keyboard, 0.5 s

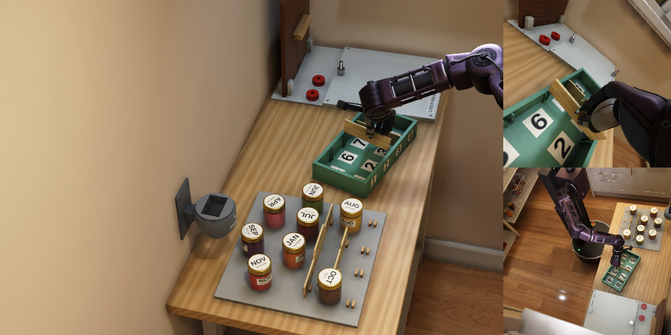R 245 1329 1624, -7 100 1, 38 2 92, 1, tips 13 32 104, 18 47 105, 3 45 105, -11 42 102, -23 42 92. Base. Camera 1417, -3 66 75, 100 4 0

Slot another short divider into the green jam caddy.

> a2 f8 k2 l4 x1 thumb -1 -1 1 ring 1 -1 -1
